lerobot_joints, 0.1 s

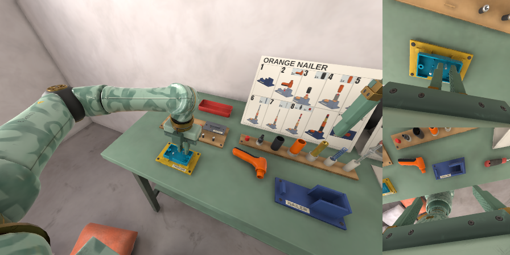R joints 131 43 -87 104 -115 134 -165, 469 -199 279, -1 -1 -100, 0 -100 1, 110. L joints 94 45 -85 114 120 -112 105, 476 184 43, -1 0 -100, 0 -100 0, 15. Torso joints 211. Base. Head 24 43. Camera 200 33 449, 67 29 -69, 40 -92 0
{"right_j1.pos": 130.6, "right_j2.pos": 43.4, "right_j3.pos": -87.0, "right_j4.pos": 104.0, "right_j5.pos": -115.1, "right_j6.pos": 134.1, "right_j7.pos": -165.2, "right_grip.pos": 100, "left_j1.pos": 94.0, "left_j2.pos": 44.8, "left_j3.pos": -84.6, "left_j4.pos": 113.9, "left_j5.pos": 119.8, "left_j6.pos": -112.0, "left_j7.pos": 105.3, "left_grip.pos": 14, "t1.pos": 211.4, "forward.pos": 0.0, "left.pos": 0.0, "turn_left.pos": 0.0, "pan.pos": 23.6, "tilt.pos": 43.3}

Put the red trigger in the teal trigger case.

{"right_j1.pos": 130.6, "right_j2.pos": 43.3, "right_j3.pos": -87.0, "right_j4.pos": 103.8, "right_j5.pos": -115.1, "right_j6.pos": 134.1, "right_j7.pos": -165.3, "right_grip.pos": 100, "left_j1.pos": 95.7, "left_j2.pos": 43.1, "left_j3.pos": -84.2, "left_j4.pos": 109.1, "left_j5.pos": 121.9, "left_j6.pos": -113.2, "left_j7.pos": 102.8, "left_grip.pos": 14, "t1.pos": 211.4, "forward.pos": -0.2, "left.pos": 0.2, "turn_left.pos": 0.0, "pan.pos": 23.6, "tilt.pos": 43.3}
